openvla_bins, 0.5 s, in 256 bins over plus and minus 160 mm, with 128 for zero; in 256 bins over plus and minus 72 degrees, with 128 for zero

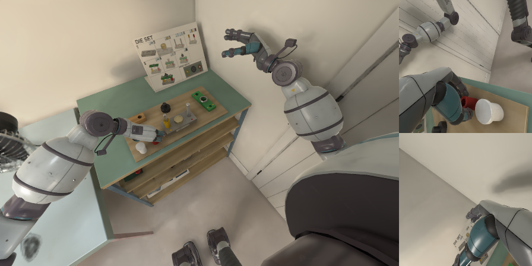R 111 -353 572, -98 -14 11, 18 -85 49, 119, tips 21 -14 152, 30 130 154, 6 130 155. L -224 23 698, 1 15 99, -100 -2 1, 30, tips 21 -32 153, 30 -85 154, 6 -80 154. Base. Camera 653, 0 -55 -84

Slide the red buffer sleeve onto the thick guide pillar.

128 128 128 128 128 128 255 128 128 128 128 128 128 128 128 128 129 123 120 128 128 128 25 129 121 126 128 133 127 128 131 127 128 128 128
